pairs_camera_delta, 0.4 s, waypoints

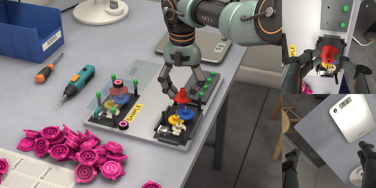R 233 -403 1419, 4 81 59, -83 35 -42, 126, tips 0 -75 146, 12 74 147, -12 74 147. L 104 -4 1112, 6 81 58, 93 16 -32, 26, tips 0 19 146, 12 -24 146, -12 -24 146. Base. Camera 735, -4 -81 -59

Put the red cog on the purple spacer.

R: position x=+0 y=+0 z=+0 rotation rx=+0.0 ry=-0.1 rz=+0.1 | L: position x=+1 y=+4 z=+3 grip=-15 thumb thumb_x=+0 thumb_y=-13 thumb_z=-5 index index_x=+0 index_y=+10 index_z=-3 middle middle_x=+0 middle_y=+10 middle_z=-3 | base forward=+0 left=+0 turn_left=+0.0
